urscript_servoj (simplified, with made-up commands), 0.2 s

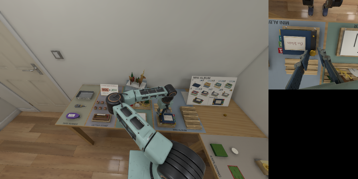R joints -50 94 -84 124 97 87 -91, 415 -71 89, 0 0 -100, -30 96 0, 33. Torso joints 446. Base. Camera 1 139 785, 71 3 -71, 5 -100 0
servoj([-0.8757, 1.6462, -1.4606, 2.1590, 1.6980, 1.5250, -1.5902])
rq_move(194)
set_torso([0.446])
set_base([0.000, 0.000, 0.0000])

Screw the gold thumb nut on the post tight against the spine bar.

servoj([-0.8767, 1.6647, -1.4719, 2.1578, 1.7054, 1.5448, -2.0783])
rq_move(193)
